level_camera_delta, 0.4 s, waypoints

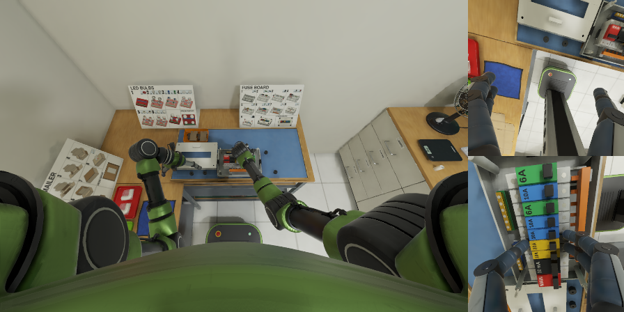R 36 939 459, 2 100 0, 1 0 -100, 52, tips 0 -35 145, 12 34 147, -12 34 147. L -246 733 298, -2 100 4, 99 1 16, 126, tips 0 84 140, 12 -83 141, -12 -83 142. Base. Head 0 63. Camera 1027, 0 89 45, 100 0 0

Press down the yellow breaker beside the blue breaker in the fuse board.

R500485495500500500501t500499500i500500500m500500500 L500500500t500500500i500500500m500500500 E500500
